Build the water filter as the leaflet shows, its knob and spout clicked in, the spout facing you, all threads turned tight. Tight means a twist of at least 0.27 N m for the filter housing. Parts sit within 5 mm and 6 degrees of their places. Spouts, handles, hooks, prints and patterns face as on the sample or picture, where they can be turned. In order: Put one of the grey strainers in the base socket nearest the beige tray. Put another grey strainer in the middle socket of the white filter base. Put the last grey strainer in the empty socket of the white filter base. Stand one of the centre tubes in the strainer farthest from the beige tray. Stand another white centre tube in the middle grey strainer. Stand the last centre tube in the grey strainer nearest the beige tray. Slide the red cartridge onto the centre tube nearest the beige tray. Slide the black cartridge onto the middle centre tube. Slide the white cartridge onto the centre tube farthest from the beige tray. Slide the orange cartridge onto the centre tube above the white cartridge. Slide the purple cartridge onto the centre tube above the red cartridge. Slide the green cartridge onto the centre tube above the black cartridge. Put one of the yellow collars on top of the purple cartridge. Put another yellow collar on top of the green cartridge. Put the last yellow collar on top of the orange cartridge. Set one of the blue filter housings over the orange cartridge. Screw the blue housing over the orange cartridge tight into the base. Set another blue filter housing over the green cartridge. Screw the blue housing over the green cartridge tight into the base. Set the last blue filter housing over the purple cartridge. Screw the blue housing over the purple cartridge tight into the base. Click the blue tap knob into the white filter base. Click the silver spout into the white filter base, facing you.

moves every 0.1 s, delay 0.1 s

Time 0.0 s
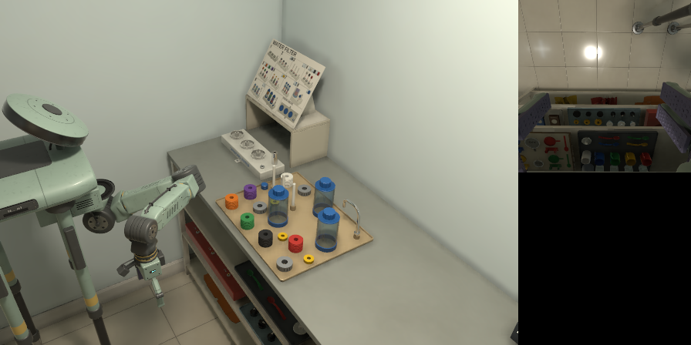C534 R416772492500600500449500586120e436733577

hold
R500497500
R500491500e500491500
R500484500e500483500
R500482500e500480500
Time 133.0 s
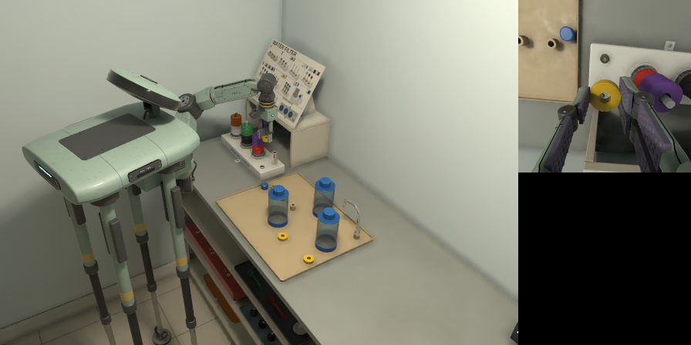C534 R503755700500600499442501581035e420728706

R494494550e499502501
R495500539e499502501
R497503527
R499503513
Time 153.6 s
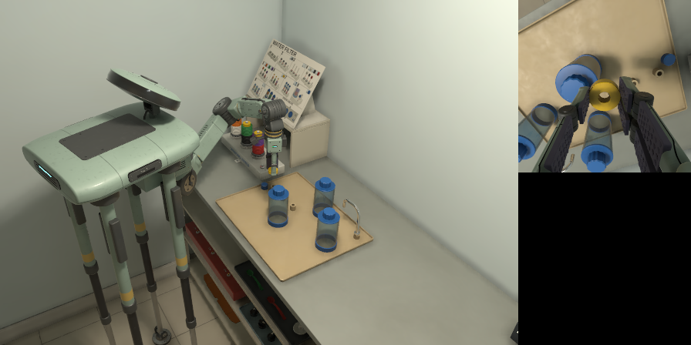C534 R508749629500600499490501599035e457725694

R486497556e453501522
R487497557e448495517
R487496556e449494513
R486497555e453496509
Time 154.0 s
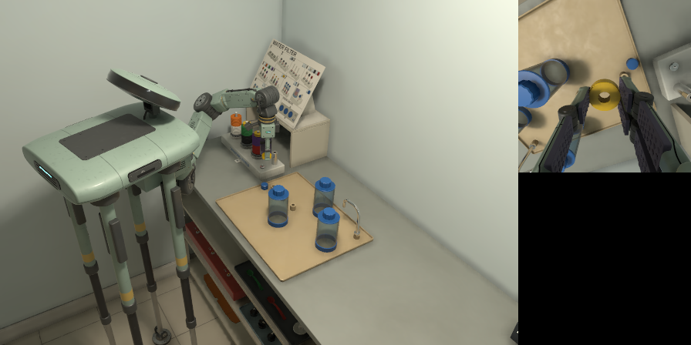C534 R502748652500600499490501599035e437725702

R486497556e456498507
R487496556e463501505
R487496555e465497501
R487497555501500500500e468500501
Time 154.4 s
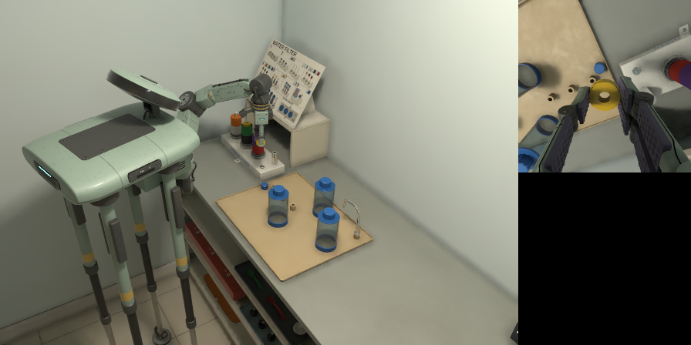C534 R497746675500600499490501599035e420724704

R486496556e469497498
R486496556502500499500e473496497
R487496556e478499498
R487497556502500499500e484505501
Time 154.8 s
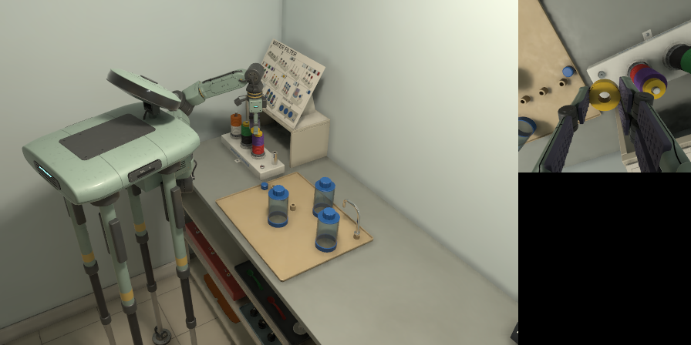C534 R491745698501600500490500599035e409724703

R487500556e486500498
R487502556e489495496
R487503556500500501500e496498498
R488507554e502505503
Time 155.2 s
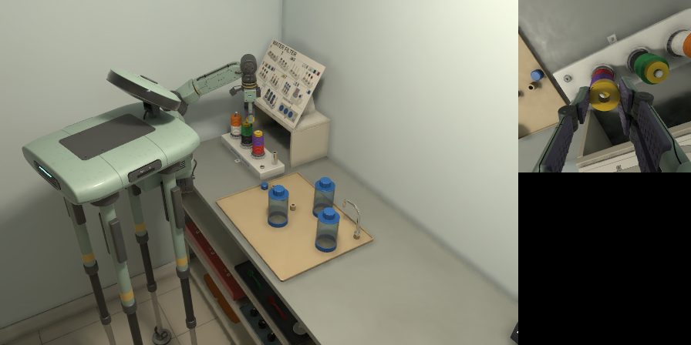C534 R485745722501600500490500599035e405724703

R488510554500500501500e505508505
R488511554e508508505
R488511555e511508505
R488512554e514506505
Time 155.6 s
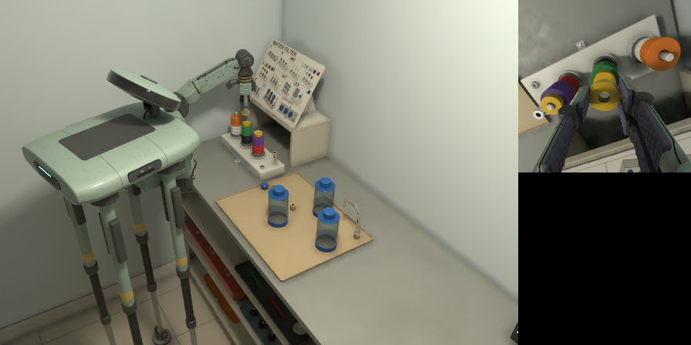C534 R479749744500600499490501599035e408727705

R489511551e516505504
R492509539501500500500
R496506524
R499503511
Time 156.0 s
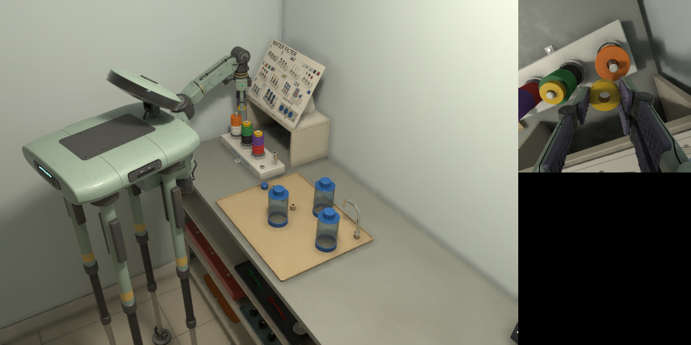C534 R475753761500600499490501599035e414729706

hold
R502500500
hold
R500500500
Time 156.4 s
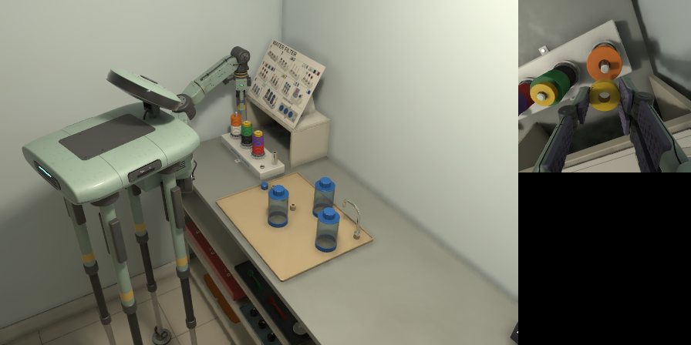C534 R475753762500600500490500599035e415729706

R494501500
R487504499
R485508498
R486510498
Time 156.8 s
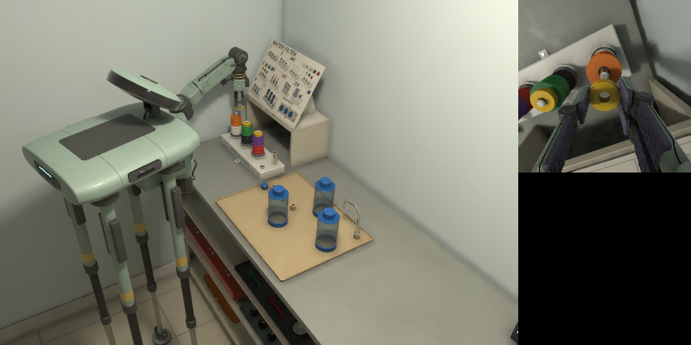C534 R471755762500600500490500599035e410730706

R491511499
R496511500
R499512500
R500513499e495504501
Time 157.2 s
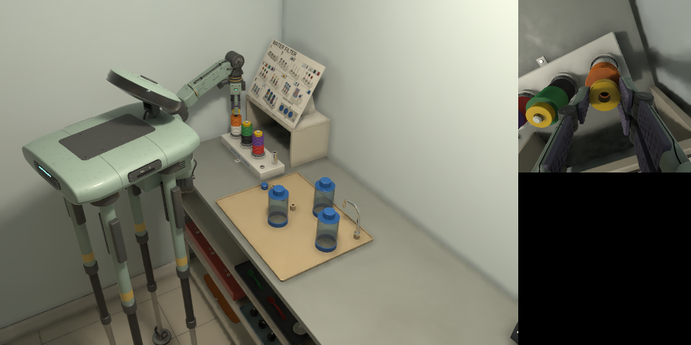C534 R468759761500600500490500599035e406733707

R500511499
R500508500
R500505500
hold
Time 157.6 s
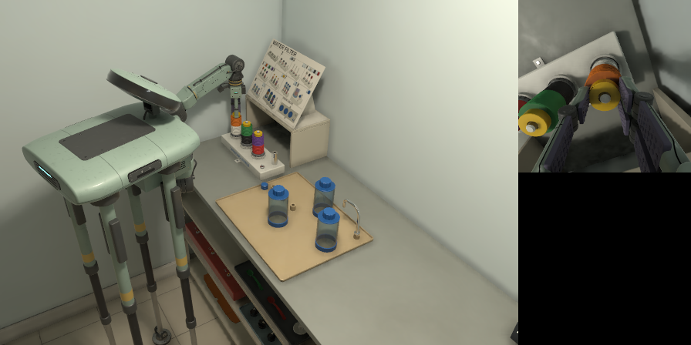C534 R468763761500600500490500599035e404735707

hold
R500501500500500500513
hold
hold
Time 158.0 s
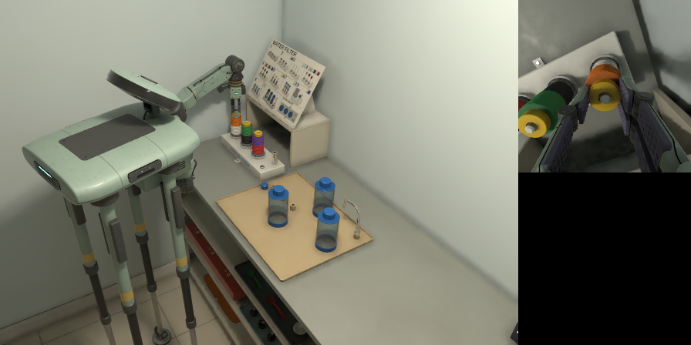C534 R468763761500600500490500599040e404735707

R500498500
R500491500
R501482498
R504474486
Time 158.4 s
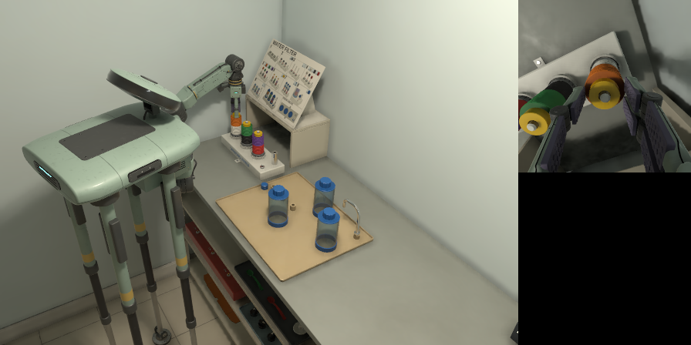C534 R468760761500600500490500599048e405733707

R509472472e499484494
R513481458e492488494
R516492449500500500508e488494496
R516500446e488498497
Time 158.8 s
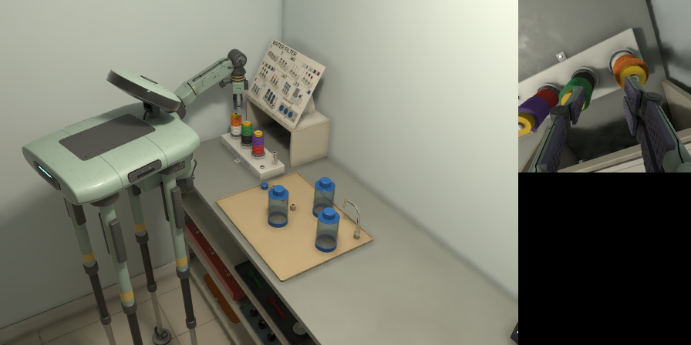C534 R473752745500600501490499599048e402729704

R517501445e492498498
R517501442e496497498
R517500442e500495498
R517501443e504494498
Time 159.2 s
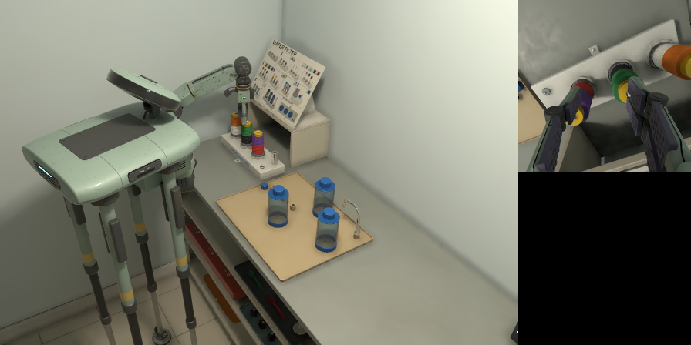C534 R480752722500600501490499599056e400727703

R518500444e507493498
R518501444e510492498
R518500444e513490498
R517500444e516489497
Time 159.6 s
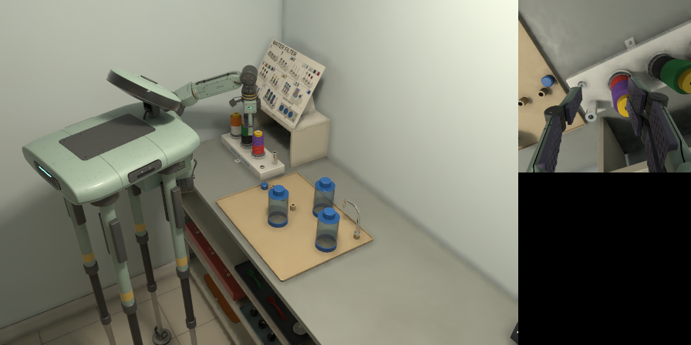C534 R488752699500600501490499599056e403723702

R518500443e519487496
R517501443e521486495
R518501442e529493499
R518501442e535499501
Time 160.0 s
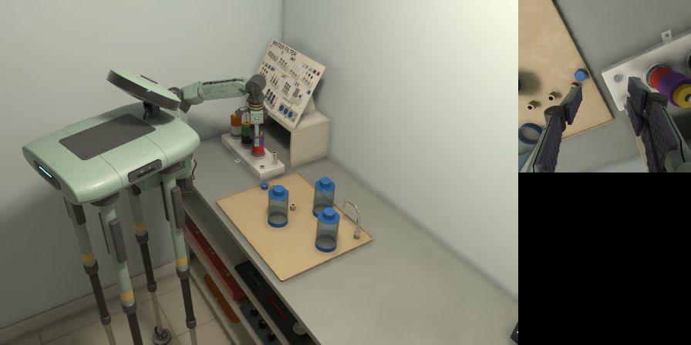C534 R495752675500600501490499599056e413718701

R518500444e541504502
R518500444e544502499
R518500443e548503496
R518501443e549501491
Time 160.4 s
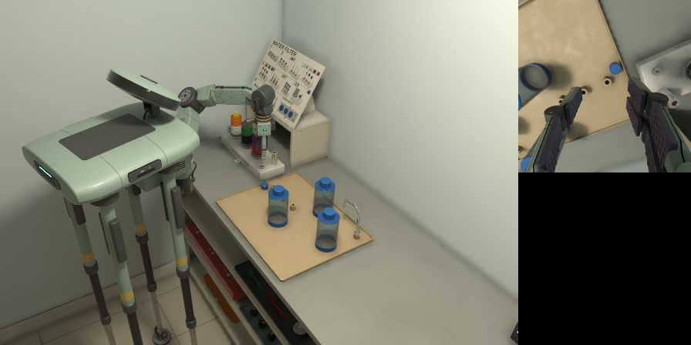C534 R502752652500600501490499599056e431718700

R517501444e551502488
R517500443e551500483
R517500445e551503480
R517501445e550503476
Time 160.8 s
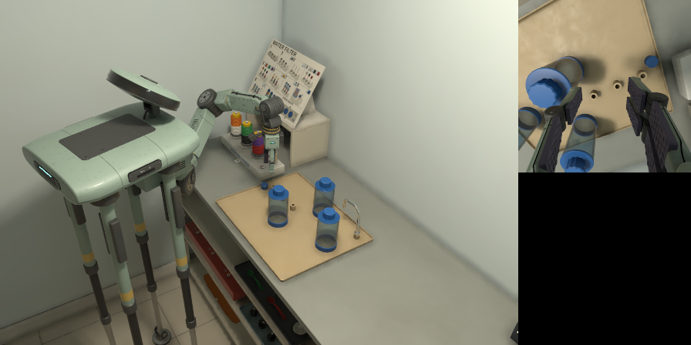C534 R509752628500600501490499599056e453718693

R516501449e543499474
R512500460e534501478
R508500473e526507485
R504500487e515509494
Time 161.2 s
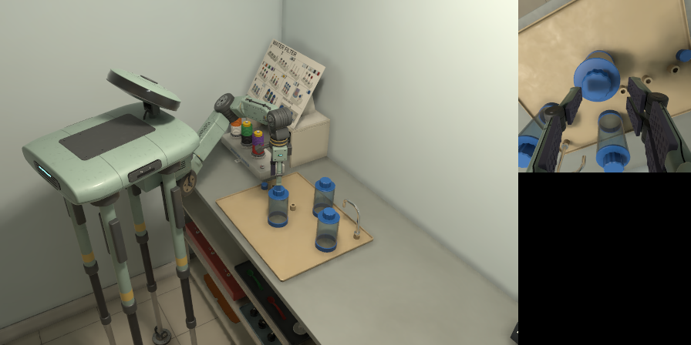C534 R514753611500600501490499599056e468719683

hold
hold
hold
R501506501
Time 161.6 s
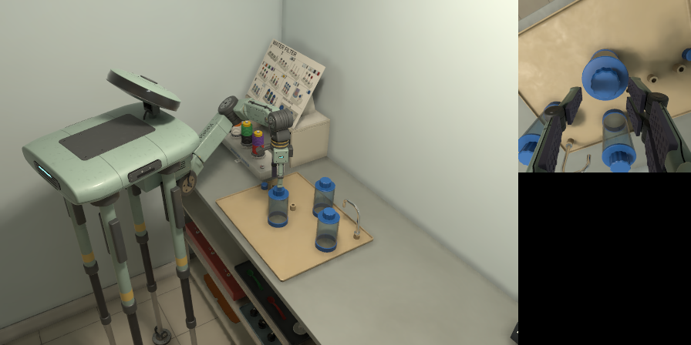C534 R514753610500600500490500599056e469720683

R501513501
R500522501
R500528500
R500525500
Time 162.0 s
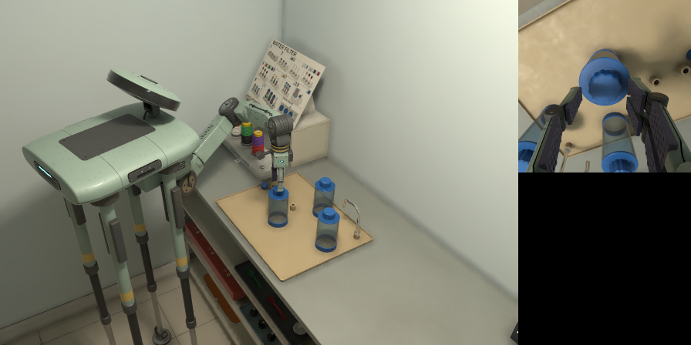C534 R515761610500600500490500599056e470724685

R500516500500500500475
R500508501
R500504500
R500501500
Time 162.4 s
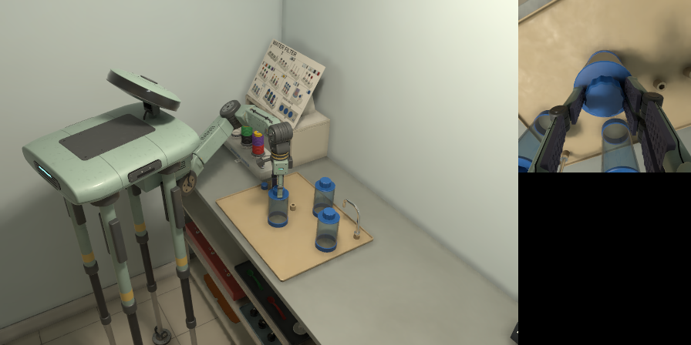C534 R515765610500600500490500599043e470726686

hold
hold
R500492502
R500483506
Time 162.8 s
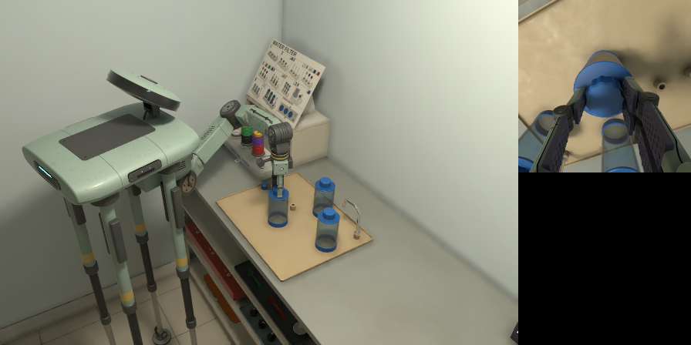C534 R515765611500600500490500600042e470726686

R501473520e487491506
R502468534e480492511
R502466544
R502470548500500500500
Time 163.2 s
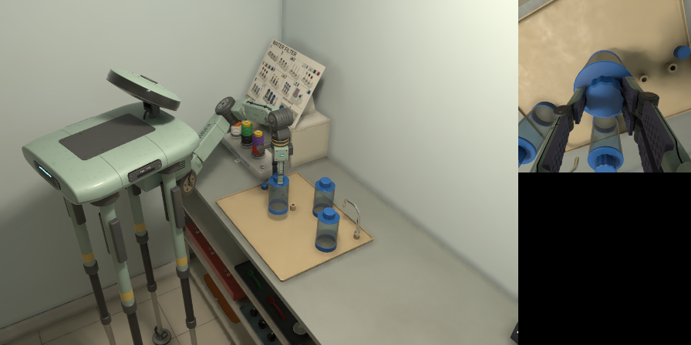C534 R515752623500600500490500599042e463724690

R500474551500500499500
R497476554501500498500e471499516
R494476554502500496500e460488514
R491476553503500495500e459488512
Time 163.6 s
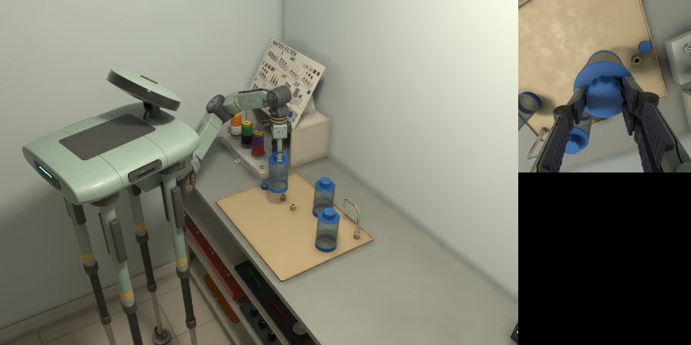C534 R514741647504600500490500599042e451723696

R489476551503500495500e463492510
R489476552503500496500e464492507
R488476551504500496500e463488503
R486475551505500496500e462486500
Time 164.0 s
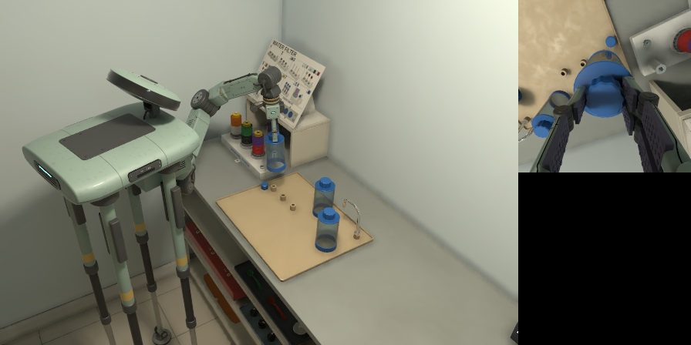C534 R510732666510599504490497599042e436719699

R485475551505500496500e464486498
R485476550505499496500e468487496
R484476551506499496500e469488495
R482477550506500497500e473489494
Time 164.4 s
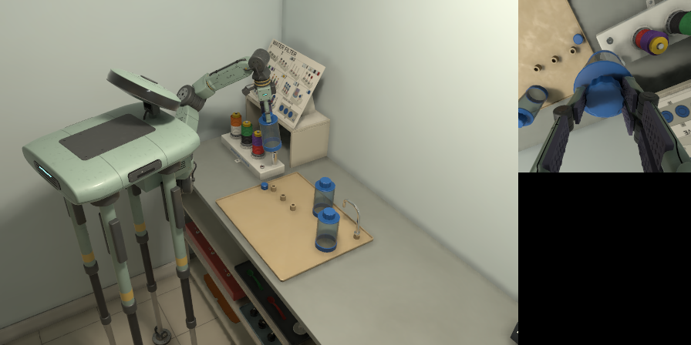C534 R503722687515598511489491599042e422714698

R482481551506500499500e477491495
R482487553505499500500e482495496
R483494554504499501500e486498498
R483498555e489501500
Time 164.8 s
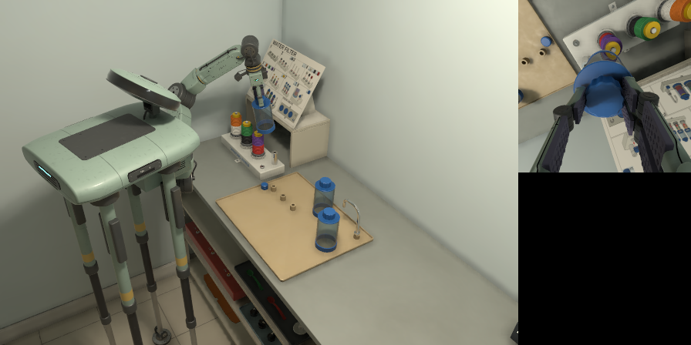C534 R495716709516597517489485598042e414711696

R482501555502500502500e493502501
R481503555502499503500e496503502
R480504554502499503500e498503502
R479504554e500502502
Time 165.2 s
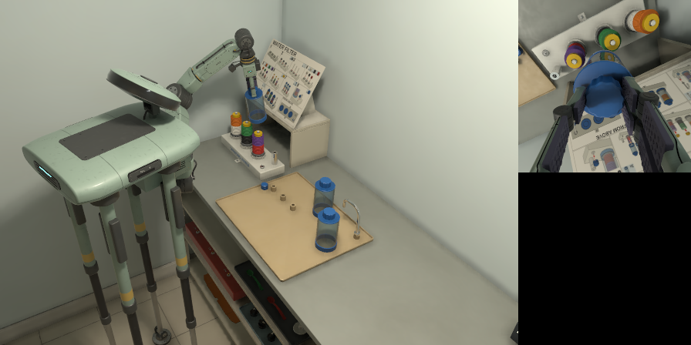C534 R487717732512597519489482598042e412712697

R478503552501500502500e503502501
R479503548501500502500e507502502
R483502537501500502500e507501501
R489502525
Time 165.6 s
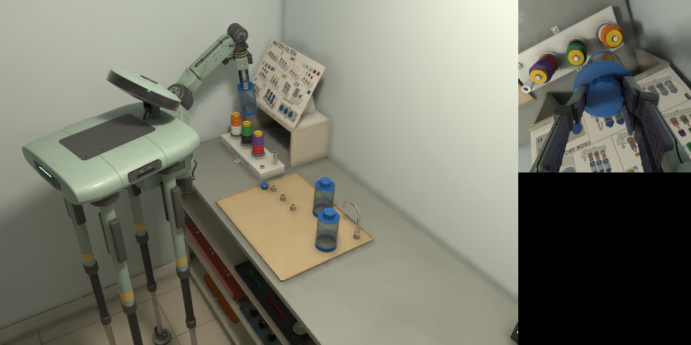C534 R478718751510598519489482598042e414713698

R495500511501500501500
hold
hold
hold
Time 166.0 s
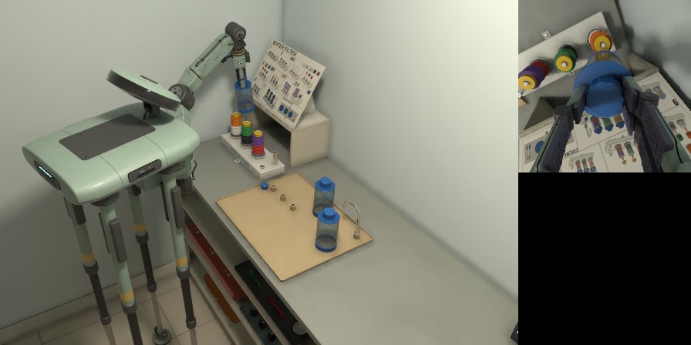C534 R477718754509598520489481598042e415713698

hold
R495501500
R487503499
R477505499499499501500
R472509500498499502500e474503498
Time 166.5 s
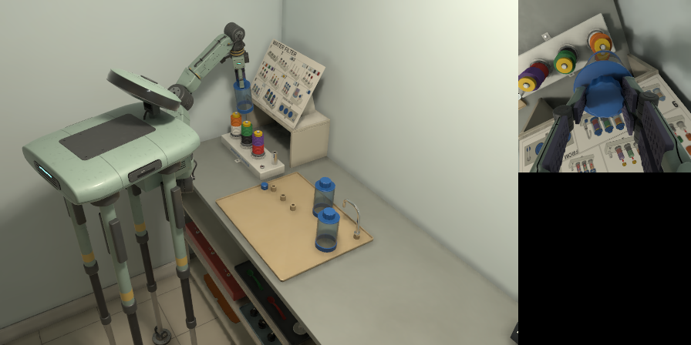C534 R474719754509598520489481598042e410714698

R479517503496500503500e482506500
R491526506494500503500e494509504
R500532509493500503500e504513508
R503532510493500503500e507514508
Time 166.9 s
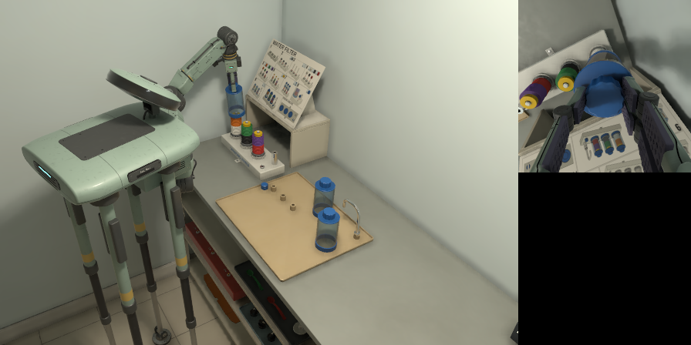C534 R467728756505599514489487599042e406718700

R503532510493500502500e508515509
R504532510493500502500e509514508
R504533509494500502500
R503530507496500502500
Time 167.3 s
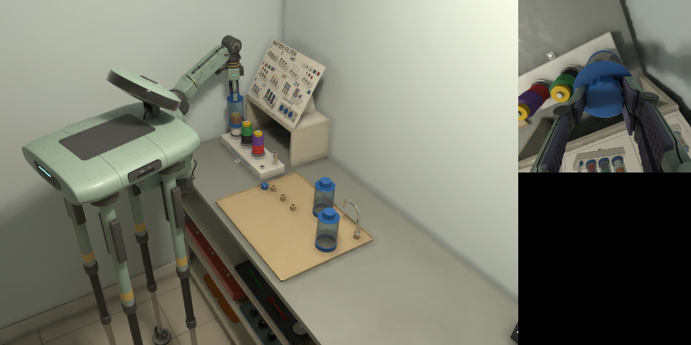C534 R468741760502600503490497599042e410724704

R501523503498500501500
R500516500
R500510500
R500507500
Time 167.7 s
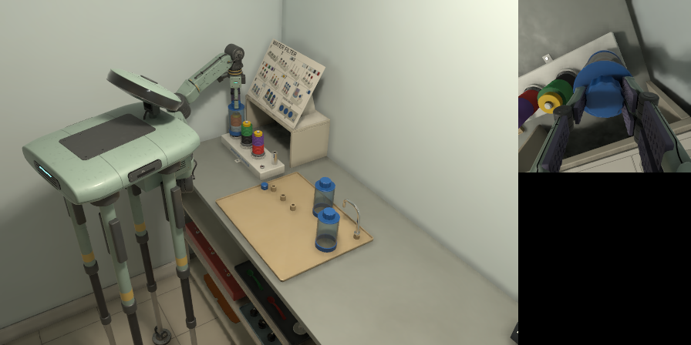C534 R469751761500600501490499599042e408728705

R500505500
R500504500
hold
hold
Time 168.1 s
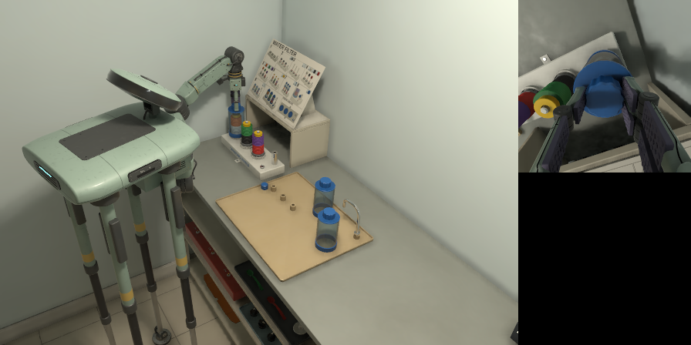C534 R469753761501600500490500599042e408729706

R500501500500523500500e499500500
R500501500500545500500
R500501500500555500500e500503501
R500501499500556500500
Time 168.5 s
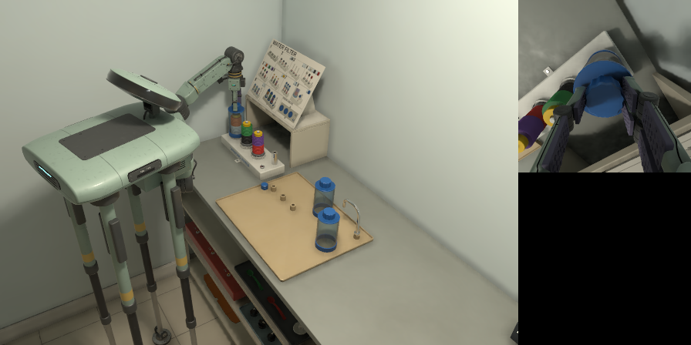C534 R469753761501600500529500596042e408730706

R500501499500557500500e500503501
R500501499500556500500e498496498
R500501500500556500500e498494497
R499501500500557500500
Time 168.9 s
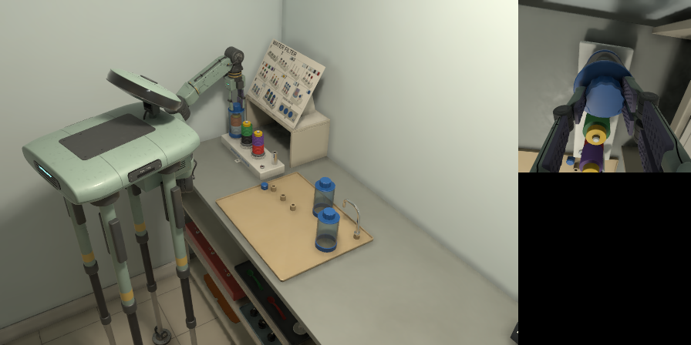C534 R469753761501600500589500545042e408729706

R499501500500557500500e500503501
R499501500500557500500
R499501500500556500500e500503501
R499501500500552500500
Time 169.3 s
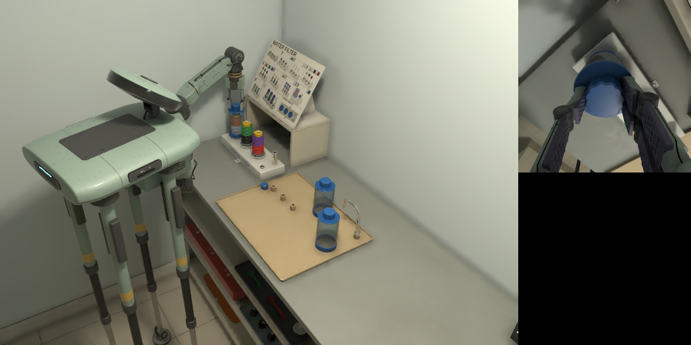C534 R469753761500600500594500466042e408731706

R499501500500534500500
R499501500500514500500
hold
hold
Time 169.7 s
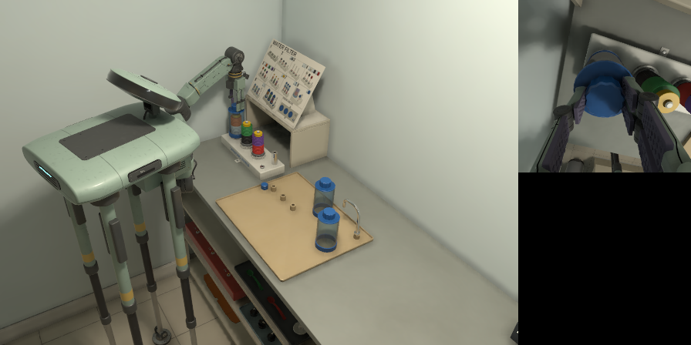C534 R469753761500600500573500431042e409731707

R500500500500499500515
R500500500500495500500
R500500500500476500500e499497499
R500499500500456500500
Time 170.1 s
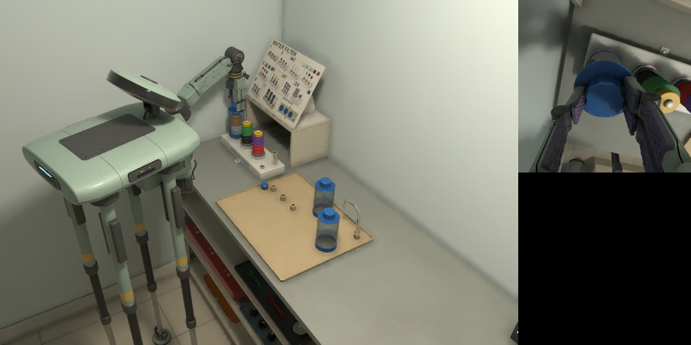C534 R468753761500600500577500436053e408731707

R500499500500445500500e498496498
R500500500500442500500
R500500500500441500500e498495498
R500500500500443500500
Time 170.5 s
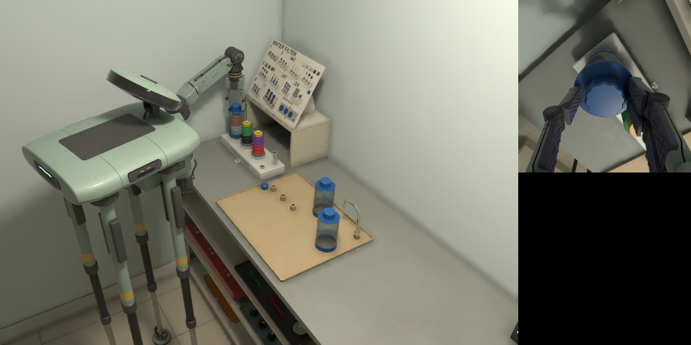C534 R468753761500600500600500509057e408730706

R500500500500442500500e498495497
R500500500500441500500
R500500500500442500500e498494497
R500500500500442500500
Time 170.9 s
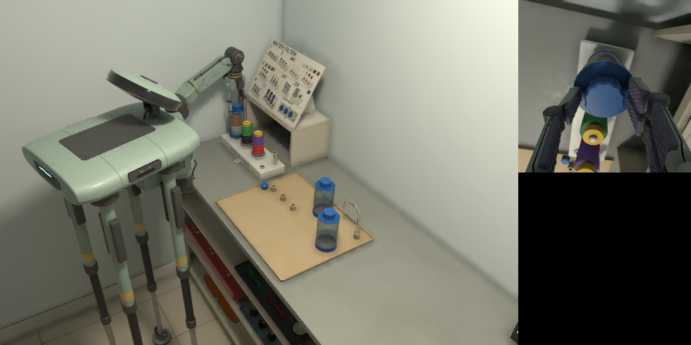C534 R469753761500600500561500580057e407728705

R500500500500441500500
R500500500500442500500e499494497
R500500500500442500500
R499499500500442500500e499492496
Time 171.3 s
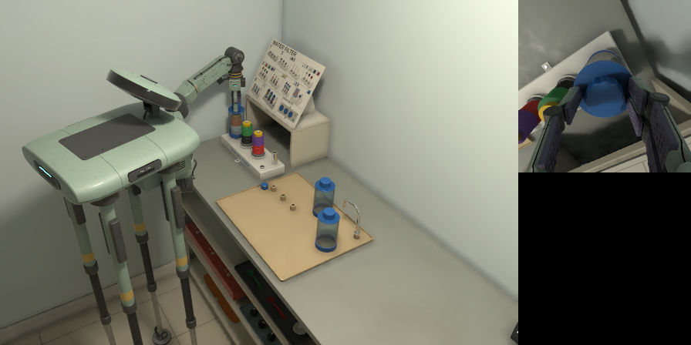C534 R469753761500600500482500598057e407725704

R500500500500441500500
R500500500500442500500e500493496
R500500500500442500500
R500500500500441500500
